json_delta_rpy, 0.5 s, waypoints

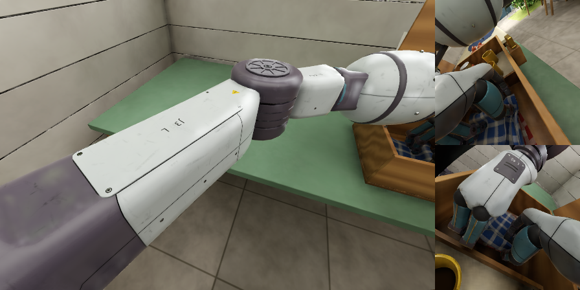R 802 -491 35, 0 0 -100, 6 100 0, 24, tips 21 35 153, 30 80 154, 6 80 154. L 700 -486 39, 0 -3 -100, 7 100 -3, 23, tips 21 -35 153, 30 -81 154, 6 -76 154. Base. Camera 250 27 442, 66 20 -72, 30 -95 0

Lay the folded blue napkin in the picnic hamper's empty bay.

{"right": {"position": {"x": 1.5, "y": 5.7, "z": 63.8}, "rotation": {"roll": 0.1, "pitch": -0.1, "yaw": 0.9}, "grip": 0.33, "thumb": {"thumb_x": 0.0, "thumb_y": -6.2, "thumb_z": 0.0}, "index": {"index_x": 0.0, "index_y": 7.1, "index_z": 0.0}, "middle": {"middle_x": 0.0, "middle_y": 8.4, "middle_z": 0.0}}, "left": {"position": {"x": -0.1, "y": 4.8, "z": 62.1}, "rotation": {"roll": 1.8, "pitch": 0.3, "yaw": 0.5}, "grip": 0.30, "thumb": {"thumb_x": 0.0, "thumb_y": 3.0, "thumb_z": 0.0}, "index": {"index_x": 0.0, "index_y": -1.5, "index_z": 0.0}, "middle": {"middle_x": 0.1, "middle_y": -17.0, "middle_z": 1.5}}, "base": {"forward": 0.2, "left": -0.3, "turn_left": -0.1}}
